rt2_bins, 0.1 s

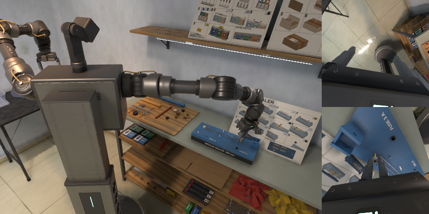R 99 -829 100, 19 7 -98, -37 93 0, 16. L 534 380 359, 0 0 -100, 0 -100 0, 110. Base. Camera -819 -331 864, 86 -2 -52, -3 -100 -1

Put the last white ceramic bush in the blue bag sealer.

0 128 128 125 128 128 128 225 128 128 128 128 128 128 0 128 128 128
